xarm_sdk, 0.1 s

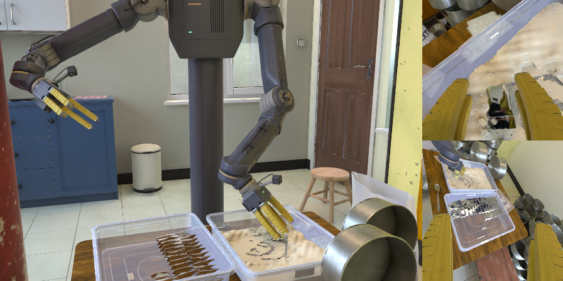R 540 -386 390, 44 75 -49, 88 -26 39, 110. L 569 198 42, 30 62 -72, 90 -44 0, 68. Camera 1612 -109 530, -98 8 -19, 8 100 -1
right.set_servo_cartesian([539.9, -386.0, 390.4, 141.4, -51.2, 105.2])
right.set_gripper_position(849)
left.set_servo_cartesian([568.9, 197.9, 41.6, -179.8, -44.0, 63.8])
left.set_gripper_position(521)

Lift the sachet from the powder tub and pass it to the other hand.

left.set_servo_cartesian([570.7, 200.6, 36.7, -179.9, -44.0, 63.7])
left.set_gripper_position(517)
